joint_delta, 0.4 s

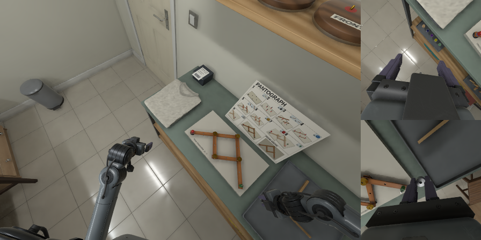R joints 61 84 -104 125 -54 -26 4, 243 -388 112, 0 0 -100, -87 -49 0, 22. L joints -27 -1 4 132 -7 -77 4, 369 260 157, 47 2 -88, 1 -100 -2, 94. Torso joints 569. Base. Camera 220 14 861, 42 10 -90, 23 -97 0

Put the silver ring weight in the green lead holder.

R551355483495427478721491 L499498501501499499499500 B500500500
